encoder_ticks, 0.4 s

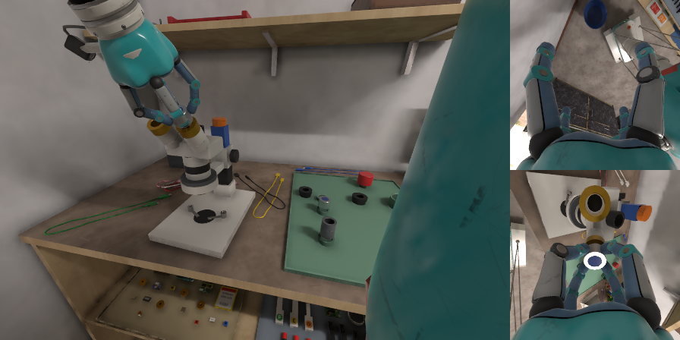R joints 108 51 -100 116 -92 99 16, 430 -254 302, 22 -56 -80, -46 -78 41, 26, tips 0 -20 123, 19 0 123, 0 20 122, -20 0 123. L joints 99 76 -57 103 -60 116 -16, 374 303 486, -5 0 -100, 28 -96 -2, 126, tips 0 73 123, 73 0 123, 0 -73 123, -73 0 123. Torso joints 535. Base. Head -53 24. Camera 132 -73 343, 55 -73 -41, -80 -61 0
3281,2629,911,3367,997,3170,2233,26,0,-20,123,19,0,123,0,20,122,-20,0,123,3172,2909,1403,3217,1365,3363,1869,126,0,73,123,73,0,123,0,-73,123,-73,0,123,535,0,0,2048,1449,2322

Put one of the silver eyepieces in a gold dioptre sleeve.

3273,2632,906,3368,986,3165,2231,12,0,-6,116,-3,3,111,0,4,115,2,3,112,3172,2908,1402,3216,1365,3363,1869,126,0,73,123,73,0,123,0,-73,123,-73,0,123,535,0,0,2048,1449,2322
